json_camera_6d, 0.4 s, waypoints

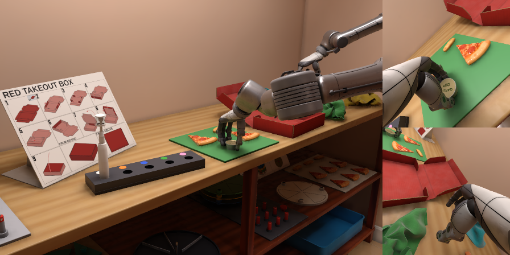R 552 -215 1803, 0 95 30, -100 -1 4, 46, tips 12 8 133, 16 94 135, 7 47 80, -11 43 71. L 148 58 1349, -1 95 31, 50 27 -82, 43, tips 14 -20 134, 25 -79 136, 6 -79 135, -11 -74 132. Base. Camera 1360, 0 -96 -30
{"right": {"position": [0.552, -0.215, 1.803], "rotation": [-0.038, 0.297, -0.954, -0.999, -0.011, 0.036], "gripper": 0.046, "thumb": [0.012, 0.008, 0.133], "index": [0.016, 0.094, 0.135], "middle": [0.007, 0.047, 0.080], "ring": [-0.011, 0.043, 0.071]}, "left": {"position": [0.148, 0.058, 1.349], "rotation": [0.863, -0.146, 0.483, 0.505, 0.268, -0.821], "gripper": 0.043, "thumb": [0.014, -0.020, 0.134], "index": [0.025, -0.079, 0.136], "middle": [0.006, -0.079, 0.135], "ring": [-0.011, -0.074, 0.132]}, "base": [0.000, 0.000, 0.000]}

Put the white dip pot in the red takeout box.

{"right": {"position": [0.552, -0.215, 1.803], "rotation": [-0.038, 0.296, -0.954, -0.999, -0.012, 0.036], "gripper": 0.046, "thumb": [0.012, 0.009, 0.133], "index": [0.016, 0.094, 0.135], "middle": [0.007, 0.047, 0.080], "ring": [-0.011, 0.043, 0.071]}, "left": {"position": [0.150, 0.009, 1.338], "rotation": [0.863, -0.147, 0.483, 0.505, 0.267, -0.821], "gripper": 0.028, "thumb": [0.014, -0.026, 0.134], "index": [0.025, -0.075, 0.135], "middle": [0.006, -0.078, 0.135], "ring": [-0.011, -0.074, 0.132]}, "base": [0.000, 0.000, -0.001]}
